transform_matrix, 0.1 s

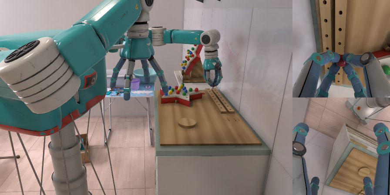R 394 -145 247, 0 0 -100, 1 100 0, 126, tips 0 -73 123, 72 0 123, 0 72 123, -72 0 123. L 557 417 99, 14 5 -99, -42 -90 -10, 12, tips 0 13 122, 12 0 122, 0 -12 122, -12 0 122. Base. Camera 603 -685 436, -31 88 -36, 95 32 -2
right matrix: -1.000 0.008 -0.002 0.394 0.008 1.000 0.000 -0.145 0.002 0.000 -1.000 0.247; gripper: 0.126; thumb: 0.000 -0.073 0.123; index: 0.072 0.000 0.123; middle: 0.000 0.072 0.123; ring: -0.072 0.000 0.123
left matrix: 0.899 -0.416 0.136 0.557 -0.425 -0.904 0.050 0.417 0.102 -0.103 -0.989 0.099; gripper: 0.012; thumb: 0.000 0.013 0.122; index: 0.012 0.000 0.122; middle: 0.000 -0.012 0.122; ring: -0.012 0.000 0.122
base: 0.000 0.000 0.000

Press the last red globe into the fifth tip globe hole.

right matrix: -1.000 0.008 -0.001 0.394 0.008 1.000 0.000 -0.145 0.001 0.000 -1.000 0.247
left matrix: 0.937 -0.328 0.124 0.516 -0.337 -0.940 0.057 0.386 0.098 -0.095 -0.991 0.101; gripper: 0.000; thumb: 0.000 0.001 0.116; index: -0.004 0.000 0.112; middle: 0.000 0.005 0.112; ring: 0.005 0.000 0.112
